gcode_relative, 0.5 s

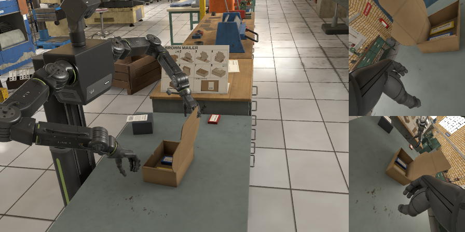R 399 -274 172, 16 -5 -99, 25 97 0, 25, tips 12 20 105, 18 58 105, 3 58 105, -11 58 102, -23 60 92. L 420 314 123, 0 0 -100, -81 58 0, 69, tips 13 1 104, 17 -80 105, 4 -80 105, -11 -81 102, -23 -81 89. Base. Camera 1020 -1177 900, -38 82 -43, 92 39 -6

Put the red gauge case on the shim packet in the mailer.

T1 G91 G1 X0.1 Y0.3 Z0.1 A0.0 B0.0 C0.0 S25.0
T2 G91 G1 X26.2 Y113.9 Z-0.8 A0.0 B-0.2 C16.8 S69.1
